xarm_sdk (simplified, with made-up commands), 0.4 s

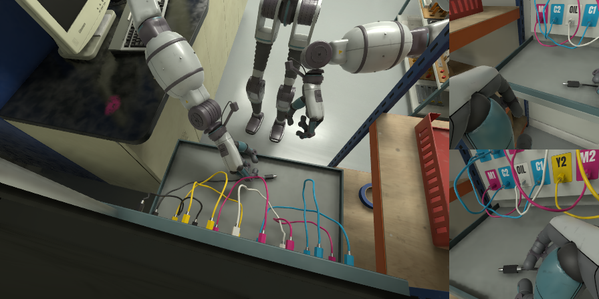R 710 129 828, -24 67 -71, 94 34 -1, 7, tips 24 39 133, 26 77 135, 9 54 93. L 530 204 845, 36 -29 -89, -63 -78 0, 17, tips 24 -32 133, 26 -84 135, 9 -55 93. Base. Camera 1010 198 1539, -40 -25 -88, -40 91 -7
right.set_servo_cartesian([710.5, 129.3, 828.5, -179.2, -45.1, 109.0])
right.set_gripper_position(46)
right.move_thumb(24.2, 38.9, 132.9)
right.move_index(26.4, 77.3, 135.0)
right.move_middle(8.5, 54.4, 92.7)
left.set_servo_cartesian([529.8, 204.2, 844.7, -179.9, -27.4, -39.1])
left.set_gripper_position(119)
left.move_thumb(23.9, -32.3, 133.4)
left.move_index(25.6, -84.1, 134.8)
left.move_middle(8.6, -54.6, 93.2)
base.move(0.0, 0.0, 0.0)

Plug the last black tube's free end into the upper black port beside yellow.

right.set_servo_cartesian([727.0, 134.5, 826.4, -179.3, -44.7, 108.8])
right.set_gripper_position(51)
right.move_thumb(24.2, 38.3, 132.2)
right.move_index(26.2, 76.8, 135.2)
right.move_middle(8.5, 54.9, 92.5)
left.set_servo_cartesian([528.6, 205.1, 843.7, -180.1, -27.2, -39.1])
left.move_thumb(24.0, -32.2, 133.5)
left.move_middle(8.6, -54.7, 93.3)
base.move(0.2, 0.0, 0.0)
